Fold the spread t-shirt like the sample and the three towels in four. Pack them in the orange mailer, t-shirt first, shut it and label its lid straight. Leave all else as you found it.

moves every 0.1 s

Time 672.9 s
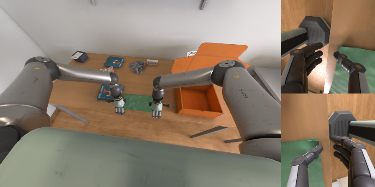C557 R531680318504597476488476404026t500478645i523521647m500521647r477521647e581564312 L464680324506597476512523597027t500523645i523478646m500478646r477478647e403566320 E507557

R500494494501500500500t500496500i500504500m500504500r500504500 L500494493t500505500i500495500m500495500r500495500
R500492494502500500500t500499500i500501500m500501500r500501500 L500491493501500500500t500502500i500498500m500498500r500498500
R501490494t500496500i500504500m500504500r500504500 L500490494502500500500t500505500i500495500m500495500r500495500
R501487495502501500500t500499500i500501500m500501500r500501500 L501487496503501500500t500502500i500499500m500498500r500499500
R502482497505504501500t500496500i500504500m500504500r500504500 L505479505505506499500t500505500i500496500m500496500r500496500
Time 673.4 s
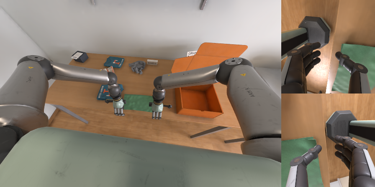C557 R531674315504598479487480403033t500474645i523525647m500525647r477525647e584561312 L464674321506598479514520597038t500528645i523473646m500473646r477473647e400564318 E507557

R505479498507508502500t500499500i500501500m500501500r500501500e521484495 L510473513507511498500t500502500i500499500m500498500r500499500
R507478498507510503500t500496500i500504500m500504500r500504500 L513472516507513497500t500503500i500497500m500497500r500497500e504480505
R506480498507510504500t500499500i500501500m500501500r500501500 L514475516508514497500
R505485498507509504500t500496500i500504500m500504500r500504500 L515483516507514498500
R506490498505509504500t500499500i500501500m500500499r500501500 L516490516505515498500
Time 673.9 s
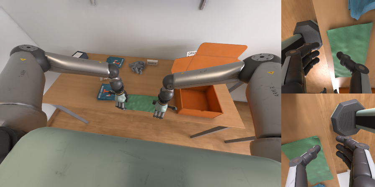C557 R534664315495600493471492405040t500471645i523528647m500528647r477528647e597554308 L470662331507599491539506592044t500531645i523470646m500470646r477470647e402555321 E507557

R506493499503509504500t500496500i500503500m500503500r500504500 L518494517504515499500
R505494499502509505500t500499500i500501500m500501500r500501500 L519496517503515500500
R505494499502509505500t500496500i500504500m500504500r500504500 L521496517503516500500
R506494499502509505500t500499500i500501500m500501500r500500499 L523496518503516499500
R506495498501509505500t500496500i500504500m500504500r500503500 L523497517503516499500
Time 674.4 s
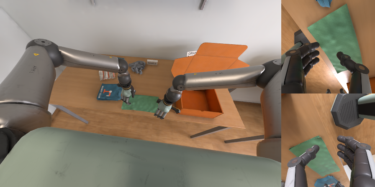C557 R536661315486599498455492411045t500468645i523531647m500531647r477531647e608554301 L482660341506600494564500576044t500531645i523470646m500470646r477470647e413553326 E507557

R505496498501509505500t500499500i500501500m500501500r500501500 L524497517503516500500
R505496498502509504500t500496500i500504500m500504500r500504500 L525497517503516500500
R505497499502509504500t500499500i500501500m500501500r500501500 L525498516503515500500
R504497499501509505500t500496500i500503500m500503500r500503500 L525499514503515500500
R504498499502509505500t500498500i500501500m500501500r500501500 L525499513503516500500
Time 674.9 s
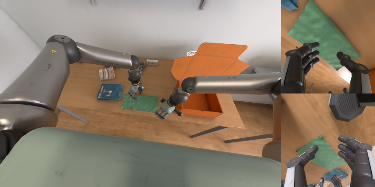C557 R539660315477597504441490420051t500465645i523534647m500534647r477534647e617555294 L495660350505600498584497554044t500531645i523470646m500470646r477470647e429551330 E507557

R504498500502509505500t500497500i500502500m500502500r500502500 L526498512502516500500e533495503
R504499500501510505500 L526499510502516500500
R503499501500511506500 L526501509502516500500
R503500501499513508500e514504483 L526505508501516501500
R503501502499513508500 L527509507501516501500
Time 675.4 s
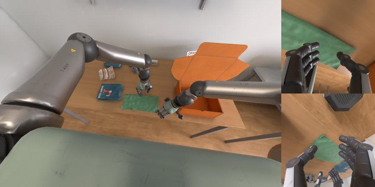C557 R541659316469594510428483432054t500463645i523535647m500535647r477535647e625557285 L508661356503600499596497528044t500531645i523470646m500470646r477470647e447550331 E507557

R504502503499513508500 L529513506501516501500
R503502503499513509500 L529516505501515502500
R503502504499513509500 L529519504501515502500i500501500m500501500r500501500
R502503505499512508500 L527519503501515501500
R501502504499511507500 L524517502502513501500e536524485
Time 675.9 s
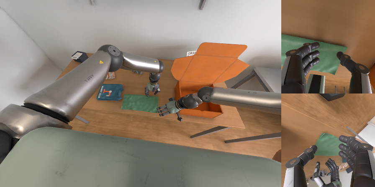C557 R542661319457589517418470452055t500463645i523535647m500535647r477535647e631562275 L524670359500600499600500499044t500531645i523470646m500470646r477470647e470558326 E507557

R500502503500509505500 L518513501502510501500e526525485
R500502502500506503500 L512510499501507500500e519520488
R499500501500503502500 L506504499e511511493
R499499499 L500501499500501500500
L498499499
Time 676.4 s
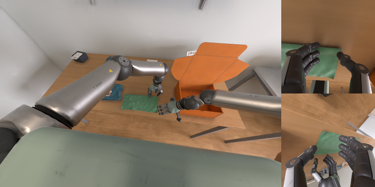C557 R543662320454586521415465460055t500463645i523535647m500535647r477535647e633563272 L531675360499600500599501487043t500531645i523471646m500471646r477471647e478565321 E507557

hold
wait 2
R498499499 L497499499
R497499499 L496500498
L496499498
hold
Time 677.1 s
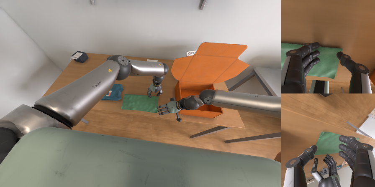C557 R543662320454586521415465460055t500463645i523535647m500535647r477535647e633563272 L530675359499600500599501487043t500531645i523471646m500471646r477471647e477565322 E507557

hold
hold
L500503497
L501506495
L502508494
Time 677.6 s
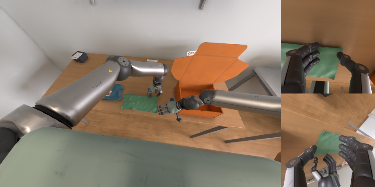C557 R543662320454586521415465460055t500463645i523535647m500535647r477535647e633563272 L531676359499600500599501487043t500531645i523471646m500471646r477471647e478566321 E507557

L502509493
L501508494e505512494
L501506495e504512494
L499506496
L499506498
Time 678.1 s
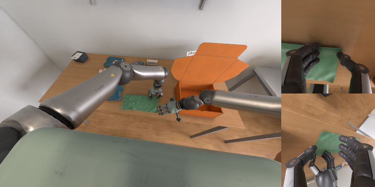C557 R543662320454586521415465460055t500463645i523535647m500535647r477535647e633564272 L532681357499600500599501487043t500531645i523471646m500471646r477471647e479571319 E507557

L499505499
L499503499
L498502499
L498502498
Lt500500501
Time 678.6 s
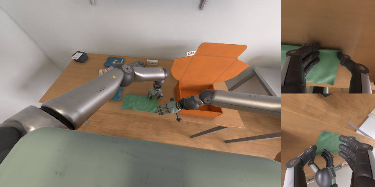C557 R543662320454586521415465460055t500463645i523535647m500535647r477535647e633564273 L532683357499600500599501487043t500531644i523471646m500471646r477471647e480573319 E507557

hold
hold
Lt500497500i500502500m500502500r500503500
Lt500493498i500504499m500504499r500505499
Lt500490498i500506499m500506499r500506499
Lr500506499
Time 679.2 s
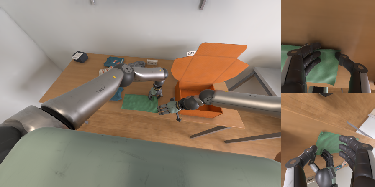C557 R543662320454586521415465460055t500463645i523535647m500535647r477535647e633564272 L532683357500600500599500487033t500525643i523475646m500474646r477475646e480573319 E507557

Lt500493499i500504500m500504500
Lt500494499i500504500m500504500r500505500
Lt500495499i500504500m500504500
Li500504500m500504500r500504500
Lt500496500i500504500m500504500r500504500
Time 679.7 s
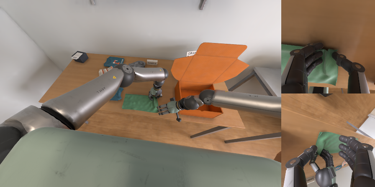C557 R543662320454586521415465460055t500463645i523535647m500535647r477535647e633564272 L532683357499600500599501487021t500518642i523480646m500480645r477480646e481573318 E507557

Lr500504500
Lt500496500i500503500m500503500r500504500
Lt500496500i500503500m500503500r500504500
Li500503500m500503500
Lt500496499i500503499m500504499r500504499
Li500503499
